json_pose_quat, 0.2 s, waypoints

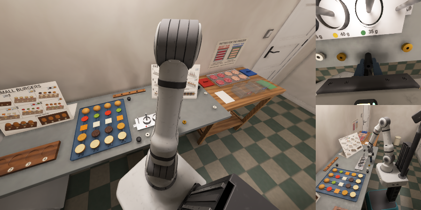R 204 -236 48, -16 7 -98, -40 -92 0, 22. Base. Head -43 47. Camera -18 95 690, 50 -47 -73, -68 -73 0
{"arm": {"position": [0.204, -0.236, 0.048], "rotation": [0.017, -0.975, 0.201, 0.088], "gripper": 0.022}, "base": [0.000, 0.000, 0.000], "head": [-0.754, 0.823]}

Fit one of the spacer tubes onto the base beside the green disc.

{"arm": {"position": [0.209, -0.242, 0.091], "rotation": [0.016, -0.976, 0.201, 0.087], "gripper": 0.014}, "base": [0.000, 0.000, -0.001]}
